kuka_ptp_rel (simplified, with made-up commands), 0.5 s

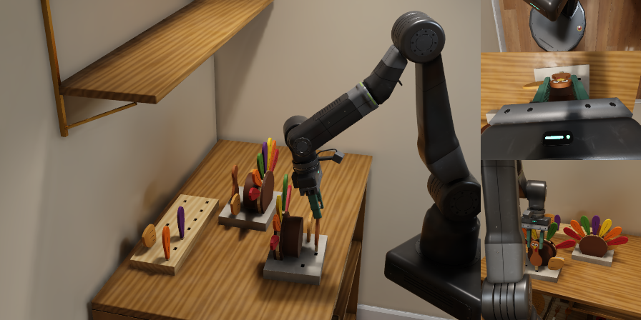R joints -54 26 100 5 68 -167, 304 251 172, -21 -15 -97, -62 78 1, 40. Torso joints 456. Base. Camera -725 1341 1046, 70 -56 -44, -63 -77 -2

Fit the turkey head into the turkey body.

PTP_REL {A1 0.15, A2 0.61, A3 -0.16, A4 0.04, A5 -0.17, A6 -0.27}
GRIP(30.4)
